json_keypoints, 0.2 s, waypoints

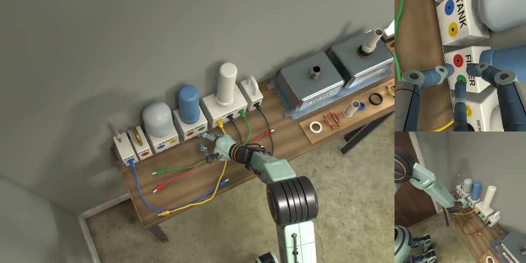R 593 -12 113, 73 43 -54, 67 -59 45, 22, tips 0 -19 147, 17 10 147, -17 10 146. Base. Camera 173 210 1414, 33 -16 -93, -44 -90 -1
{"arm": {"points": [505.9, -62.7, 177.6, 578.9, 0.8, 103.6, 607.4, -24.0, 122.4], "thumb": [0.0, -19.0, 146.7], "index": [16.5, 9.5, 146.6], "middle": [-16.6, 9.8, 146.2]}, "base": [0.0, 0.0, 0.000]}

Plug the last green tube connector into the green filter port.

{"arm": {"points": [514.1, -49.4, 182.1, 574.5, 22.3, 104.3, 607.3, 2.2, 122.9], "index": [16.7, 9.5, 146.5], "middle": [-16.5, 9.9, 146.3]}}
